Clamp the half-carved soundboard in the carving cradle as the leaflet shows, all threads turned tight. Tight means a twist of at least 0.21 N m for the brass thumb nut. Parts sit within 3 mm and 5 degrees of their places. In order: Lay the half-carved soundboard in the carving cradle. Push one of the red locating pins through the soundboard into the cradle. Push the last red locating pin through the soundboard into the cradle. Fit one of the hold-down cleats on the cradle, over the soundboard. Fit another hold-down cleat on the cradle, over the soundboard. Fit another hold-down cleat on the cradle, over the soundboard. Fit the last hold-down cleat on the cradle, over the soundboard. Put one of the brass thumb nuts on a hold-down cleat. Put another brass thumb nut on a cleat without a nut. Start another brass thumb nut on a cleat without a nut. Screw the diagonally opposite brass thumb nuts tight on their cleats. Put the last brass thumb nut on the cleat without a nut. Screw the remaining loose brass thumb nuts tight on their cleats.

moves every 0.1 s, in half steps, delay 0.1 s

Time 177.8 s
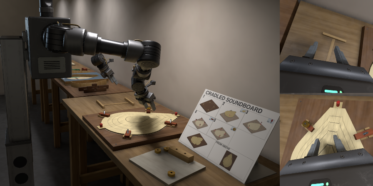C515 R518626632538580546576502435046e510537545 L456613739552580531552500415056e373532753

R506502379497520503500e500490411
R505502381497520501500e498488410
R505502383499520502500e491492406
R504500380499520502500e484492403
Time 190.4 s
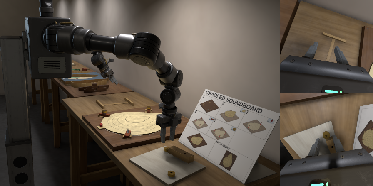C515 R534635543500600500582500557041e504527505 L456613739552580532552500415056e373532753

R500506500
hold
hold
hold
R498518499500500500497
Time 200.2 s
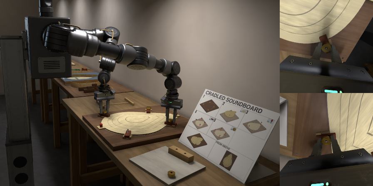C515 R545636615500600500414500551029e496546585 L449636642500600500408500461029e453528690

R500502500500620500500e500500500 L500504500500622500500e499504497
R500502500500622500500e497502501 L500504500500624500500e498506504
R500502500500612500500e497502503 L500502500500622500500
R500502500500576500500 L500502500500624500500
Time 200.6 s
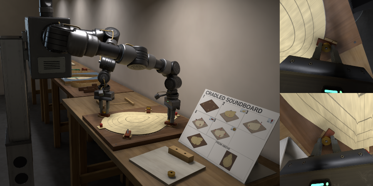C515 R545637615500600499479500598029e496546585 L449636642500600500409500542029e453529690

L500502500502614501500
L500502500502574501500
L500502500500532500500
hold
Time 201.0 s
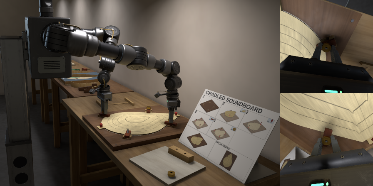C515 R545637615500600500502500600029e496546586 L449636642501600500453500588029e454526688

hold
hold
R500502500500500500510 L500502500500500500510
R500502500500500500509 L500502500500500500509
hold
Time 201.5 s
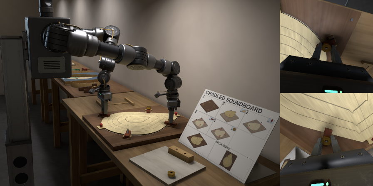C515 R545637615500600500503500600034e496546586 L449637642501600500454500589038e454526688

hold
R500498500500474500500e504496495 L500500500500474500500
R500498500500430500500e504496495 L500500500500430500500
R500498500500396500500e502498496 L500500500500394500500
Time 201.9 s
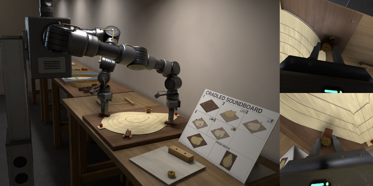C515 R545637615500600500491500600038e496546586 L449637642501600500444500583038e454527688

R500500500500380500500e501500498 L500500500500380500500
R500500500500378500500e500502500 L500500500500378500500
R500500500500380500500e505496493 L500500500500380500500
R500500500500378500500 L499500502500378500500
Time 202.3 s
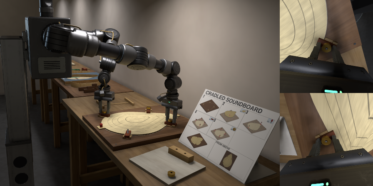C515 R545637615500600500422500562038e496546585 L449637642500600500401500516038e452531691

R500498500500378500500 L500500500501378498500
R500500500500380500500 L498502499501380498500
R498500499500380500500 L498500499500380500500e494518510
R498500499500378500500 L500500500498378499500
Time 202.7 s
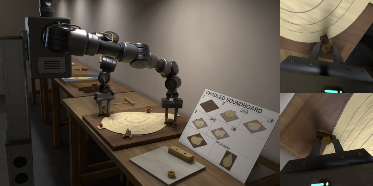C515 R545637615500600500401500484038e499542582 L449637642500600501422501438038e451535693

R498500499499378502500e503486497 L500500500501378498500
R500500500499382502500e497498501 L500500500501380498500
R500500500500380500500e500502500 L500500500500378500500
R500500500500380500500e500500500 L500500500498380499500
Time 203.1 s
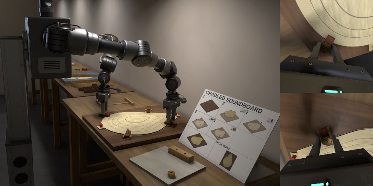C515 R545637615500600499446499416038e500539581 L449637642500600501494501400038e450539695

R500500500502378501500e501502498 L500500500500378500500
R500500500502380501500e500502500 L498500499500380500500e498514504
R500498500500378500500e501500498 L500500500500378500500e502490494
R500500500500378500500e498498499 L500500500500378500500
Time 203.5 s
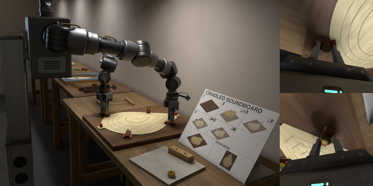C515 R545637615500600500527500404038e500540581 L449637642500600500570500429038e448542697

R500500500500380500500e500500500 L500500500500380500500
R500500500500378500500e501498498 L498500499500378500500e497506501
R499500502500378500500e500500500 L500500500501378498500e502492494
R500498500500378500500e500502500 L500498500501378498500
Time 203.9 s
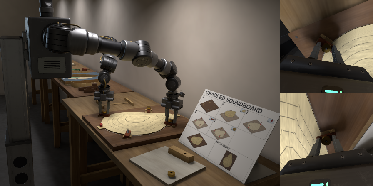C515 R545637615500600500589500455038e500539581 L449637642500600500600500505038e448542697

R498500499500380500500e500502500 L500500500500380500500
R498500499500378500500e501498498 L498500499498378499500e500498500
R500500500500378500500 L500500500500378500500e503490497
R500500500500402500500 L500500500500402500500
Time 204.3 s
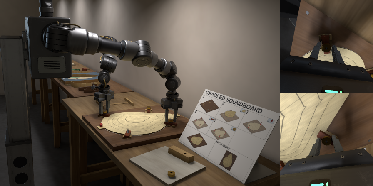C515 R545637615500600500593500536038e500539580 L449637642501600500564499577038e448542697

R500500500500448500500 L500500500500446500500
R500498500500484500500
hold
hold
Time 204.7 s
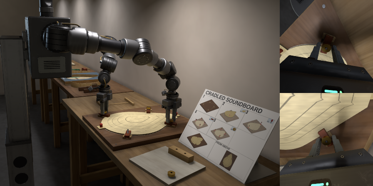C515 R545637615500600500576500565038e501537580 L449637642500600501534499594038e448542697

R500500500500502500462 L500500500500502500462
hold
L500500500500500500500
hold
L500500500
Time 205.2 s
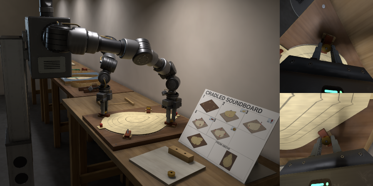C515 R545637615500600500576500565030e501537580 L449637642500600501535499594029e448542697

hold
R500500500500508500500 L500500500500508500500
R500500500500546500500 L500500500500546500500
R500500500500590500500 L500500500500590500500e507482494
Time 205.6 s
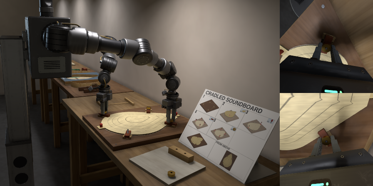C515 R545637615500600500579500561029e501537580 L449637642500600500539499592029e448542696

R500500500500614500500e490530509 L500500500500614500500
R500500500500620500500 L500500500500622500500
R500500500500620500500 L500498500500622500500
R500500500500622500500 L500498500502622501500e509478489
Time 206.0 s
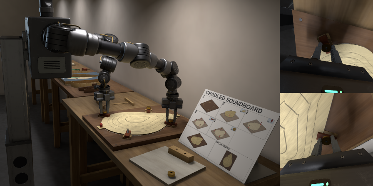C515 R545637615500600500599500489029e499542582 L449637642500600500592500539029e450539695

R500500500500622500500 L500498500502620501500
R500500500500620500500e493506508 L500498500502620501500
R500500500500620500500e505496493 L500498500500620500500
R500500500500622500500 L500498500502622501500
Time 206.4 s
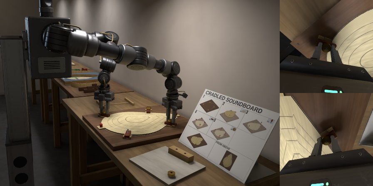C515 R545637615500600500559500419029e496546586 L449637642501600500591500458029e451535693

R500500500500622500500e501500498 L500498500502622501500e507474483
R500500500500620500500e505498493 L500498500502622501500
R500500500500620500500e504498495 L500498500502622501500
R500500500500622500500e497502501 L500498500502622501500
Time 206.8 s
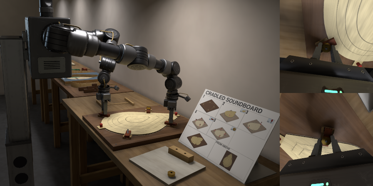C515 R545637615500600500479500402029e496546585 L449637642501600500529500404029e452531691

R500500500498622499500e499498502 L500498500502622501500e499498497
R500500500498622499500e500498500 L500498500502622501500
R500500500500622500500e500502500 L500498500502622501500e501498498
R500500500500622500500e501500498 L500498500502622501500e499502502
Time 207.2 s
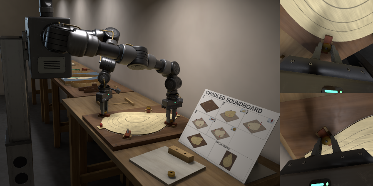C515 R545637615500600500413500450029e496545585 L449637642501600500449500414029e453529690

R500498500500620500500e500500500 L500498500502622501500
R500498500500620500500e499500502 L500498500500620500500e502494496
R500498500500620500500e500500500 L500498500500620500500e499502502
R500498500500622500500e497500501 L500498500500622500500
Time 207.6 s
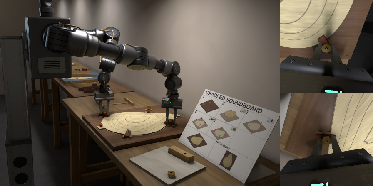C515 R545637615500600500405500531029e496546585 L449637642500600500402500481029e453529689

R500498500500622500500e500500500 L500498500500622500500
R500498500500620500500e500498500 L500498500502620501500e499502502
R500498500500620500500e500500500 L500498500502620501500
R500498500500612500500e497502503 L500498500502612501500
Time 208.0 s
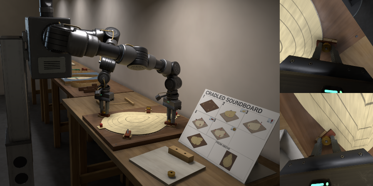C515 R545637615500600500459500591029e496546585 L449637642501600500420500560029e453529689

R500498500500576500500 L500498500502576501500
R500498500500534500500 L500498500502534501500
hold
hold
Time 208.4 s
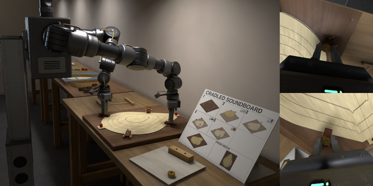C515 R545637615500600500503500600029e495547586 L449637642501600500453500588029e453528689

hold
hold
L500496500
hold
hold
R500498500500500500510 L500496500500500500510
R500498500500500500509 L500496500500500500509
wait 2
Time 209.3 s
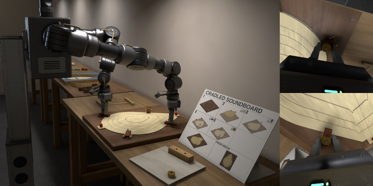C515 R545637615500600500503500600038e495546586 L449637642501600500453500588039e453528689

R498500499498474499500 L500500500500474500500
R498500499500430500500 L500500500500430500500
R500500500500396500500 L500500500500396500500
R500500500500380500500 L500500500500382500500
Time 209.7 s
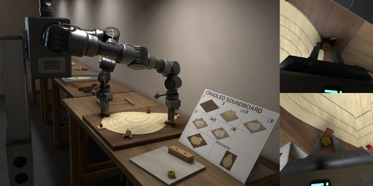C515 R545637615500600500473500596038e497545585 L449637642500600501429500571038e453528689

R500500500500380500500 L498500499500380500500
R499500497500380500500 L497500501500378500500
R498498499500380500500 L500500500498378499500
R498498499500380500500e507486494 L500500500499378497500
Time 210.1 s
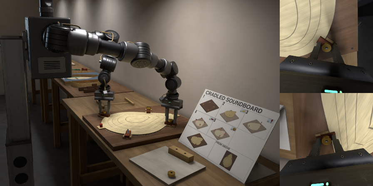C515 R545637615500600500406500534038e500540581 L449637642500600500401500484038e451534693

R500500500500380500500e502496501 L500500500501380498500
R500500500500380500500e500500500 L498500499500380500500
R500500500500380500500e499502502 L500500500500380500500
R500498500500378500500e499502502 L500500500500378500500
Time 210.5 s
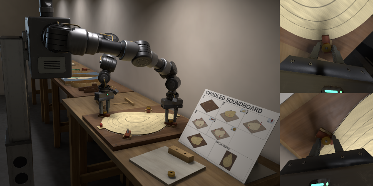C515 R545637615500600500407500463038e500540580 L449637642500600500437500423038e450537695

R500500500500378500500 L500500500500378500500
R499500502500378500500e500498500 L500500500500378500500e496514505
R500500500500380500500e499504502 L500500500500378500500
R500500500500378500500e499504502 L500498500501378498500e500504500
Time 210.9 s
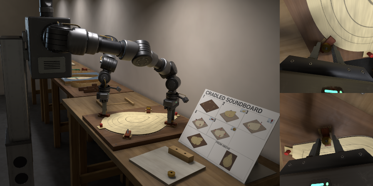C515 R545637615500600500465500406038e500539580 L449637642500600500515500401038e449541697

R500500500500378500500e500498500 L500498500501380498500e503494497
R500500500500378500500e500498500 L498500499500380500500
R498500499500380500500e500500500 L500500500500378500500e499506502
R500498500500380500500e501500498 L500500500500378500500e502494496
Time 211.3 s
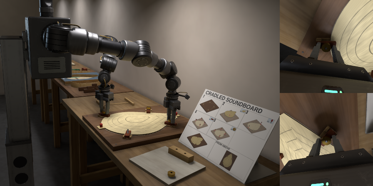C515 R545637615500600500546500411038e500539581 L449637642500600500584500445038e448541697

R500500500500380500500e501500498 L500500500500380500500e503492497
R500500500500378500500e500500500 L500500500500380500500
R500500500500378500500e500502500 L498500499500378500500e499504502
R500500500500378500500e500500500 L500500500501378498500e503494497
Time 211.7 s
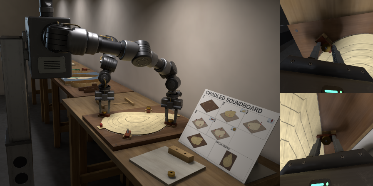C515 R545637615500600500597500475038e500539581 L449637642500600501597500525038e448541697

R500500500500380500500e502500501 L500500500501380498500
R500498500500378500500 L500498500498378499500
R498500499499404502500 L498500499498404499500e495510507
R498498499499448502500 L500500500500448500500
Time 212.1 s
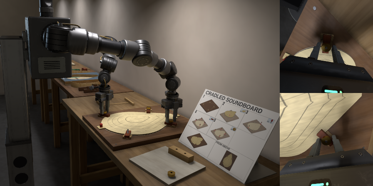C515 R545637615500600500584500554038e500539580 L449636642500600500547500588038e448542697

hold
hold
hold
R500500500
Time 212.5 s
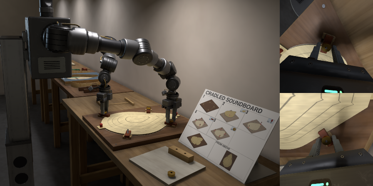C515 R545637615500600500576501565038e501537581 L449637642500600501535499594038e448542697

hold
hold
L498500499
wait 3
R500500500500500500462 L499500502500500500462
hold
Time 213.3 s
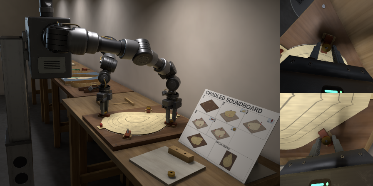C515 R545637615500600500576501565038e500537581 L449637642500600501535499594038e448542697

L500500500
hold
hold
hold
R500500500501524498500 L500500500500524500500
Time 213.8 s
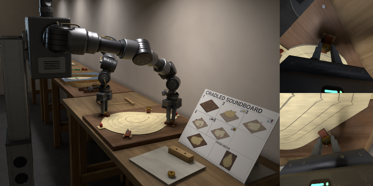C515 R545637615500600500576501565029e500538581 L449637642500600500535500594029e448543697

R500500500501568498500 L500500500500568500500
R500500500500606500500e491528507 L500500500500606500500
R500498500500620500500 L500500500500618500500
R500498500500620500500 L500500500500620500500
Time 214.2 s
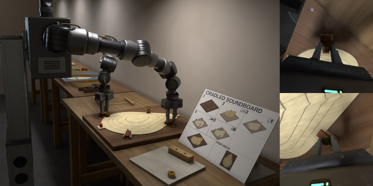C515 R545637615500600500595500530029e500540581 L449637642500600500569500573029e449541696

R500498500500620500500 L500500500500622500500e507478492
R500498500500622500500 L500500500500622500500
R500498500500620500500e487512516 L500500500502620501500
R500498500500622500500e497502501 L500500500502622501500
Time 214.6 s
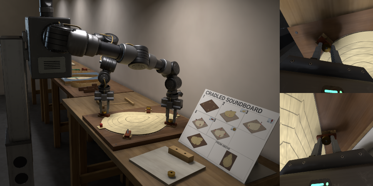C515 R545637615500600500586500450029e497545585 L449637642500600500600500498029e450537695

R498498499500620500500e502500496 L500500500502622501500
R498498499500620500500e501500498 L500500500500620500500
R498498499500622500500e500500500 L500500500500622500500
R498498499500622500500e500500500 L500500500502622501500
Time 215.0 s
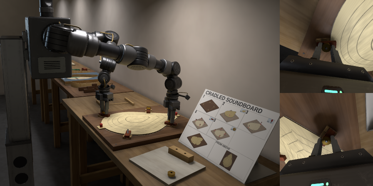C515 R545637615500600500521500402029e496546585 L449637642500600500566500425029e451534693

R498498499500620500500e503500499 L500500500502620501500
R498498499500620500500e503500499 L500500500502620501500
R500498500500620500500e502498501 L500500500502622501500
R500498500500622500500e500498500 L500498500500622500500e501498498
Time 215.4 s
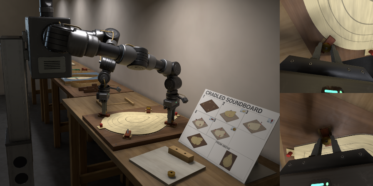C515 R545637615500600500441500419029e496546585 L449637642500600500488500401029e453530690

R500498500500620500500e500498500 L500498500500620500500
R500498500500622500500e501498498 L500498500500622500500e500502500
R500498500500622500500e500498500 L500498500500622500500e498506504
R498498499500622500500e500500500 L500498500500622500500
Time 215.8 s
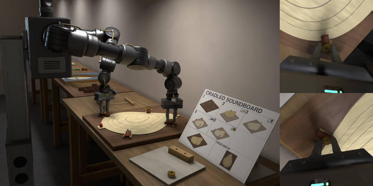C515 R545637615500600500401500490029e496546585 L449637642500600500418500443029e453529690

R498498499500622500500e500500500 L500498500500622500500
R500498500500622500500e499498502 L500498500500622500500e500500500
R500498500500622500500e499498497 L500498500500622500500
R500498500500620500500e500498500 L500498500500620500500
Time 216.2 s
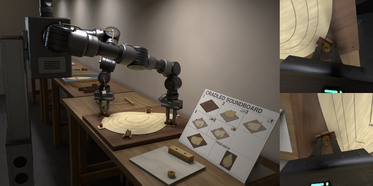C515 R545637615500600500426500567029e496546585 L449637642500600500403500523029e453528690

R500498500500622500500e499500502 L500498500502622501500
R500498500500596500500 L500498500502596501500
R500498500500554500500 L500498500500552500500
L500498500500518500500
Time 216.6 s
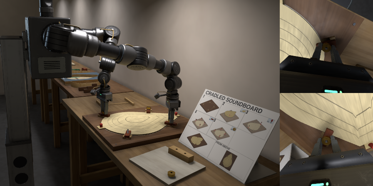C515 R545637615500600500495500600029e496546586 L449637642500600500447500585029e454526688

hold
hold
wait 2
R500496500
hold
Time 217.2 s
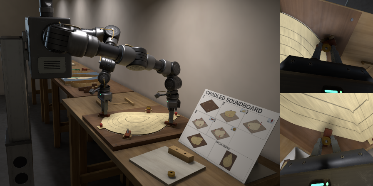C515 R545637615500600500503500600029e495547587 L449637642500600500454500589029e454526687

hold
R500496500500500500510 L500498500500500500510
L500498500500500500509
hold
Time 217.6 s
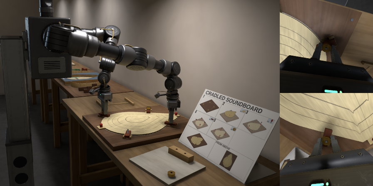C515 R545637615500600500503500600034e495547587 L449637642500600500454500589034e454526687

hold
R500500500500492500500 L500500500500492500500
R500500500500454500500e505496493 L500500500500454500500
R500500500500412500500e506496492 L500500500500412500500
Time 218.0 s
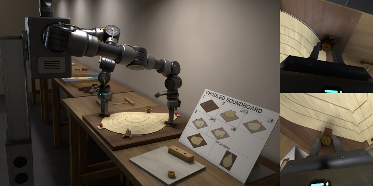C515 R545636615500600500498500600039e495546587 L449637642500600500449500586038e454526687

R498500499500388500500e510494487 L498500499500386500500
R500500500500382500500 L497500501500380500500
R500498500500380500500 L500500500501382498500
R500500500500380500500 L500500500501382498500
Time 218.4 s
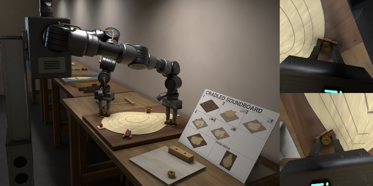C515 R545637615500600500429500571039e497545584 L449637642500600500404500527038e453529690

R500500500500382500500 L500500500500380500500
R498500499500382500500 L500500500498380499500
R498498499500382500500 L498500499500380500500
R498498499500380500500e506492496 L500500500500382500500
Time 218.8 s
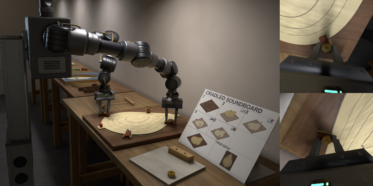C515 R545637615500600500400500496039e500541581 L449637642500600500415500447038e451534693

R500498500500380500500 L500500500501382498500
R500502500500380500500e498504504 L500500500501380498500e497516507
R500500500500382500500e499504502 L498500499500380500500
R500500500500382500500e498506499 L500500500500380500500
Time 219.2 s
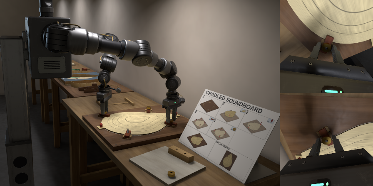C515 R545637615500600500435500424039e500539580 L449637642500600500480501402038e450538695

R500498500500380500500 L500500500500380500500
R500500500500380500500e501500503 L500500500501380498500
R500500500500380500500e498504504 L498500499501380498500e497510503
R500500500500382500500e497506501 L500500500500382500500e503492497
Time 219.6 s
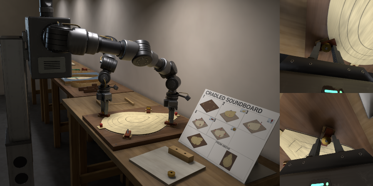C515 R545636615500600500513500401039e500539580 L449637642500600501559500420038e448542697

R500500500500382500500e500500500 L500500500500382500500
R498500499500380500500e503498499 L501498498500380500500
R500500500500380500500e500496500 L498498499500380500500e503498499
R500498500500380500500e500500500 L500500500499380497500e503490497
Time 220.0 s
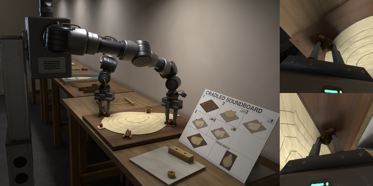C515 R545637615500600500581500441039e500539581 L449637642500600501599500489038e448542697

R500500500500380500500e499502502 L500500500501380498500
R498500499500380500500e503500499 L500500500500380500500
R498500499500380500500e503500499 L500500500500380500500e502498501
R500498500500388500500 L500500500498388499500e503490499
